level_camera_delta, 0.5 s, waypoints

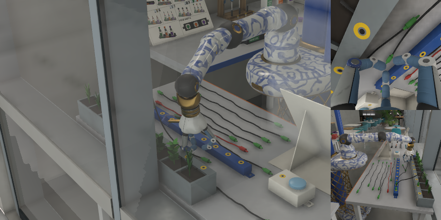R 58 954 1506, 11 99 10, 70 -14 70, 24, tips 0 -8 126, 22 13 133, -22 13 132. Base. Camera 1013, -2 47 88, 100 5 0

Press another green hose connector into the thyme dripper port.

R492499500499500503524t500462510i500500500m500500500 B501500500
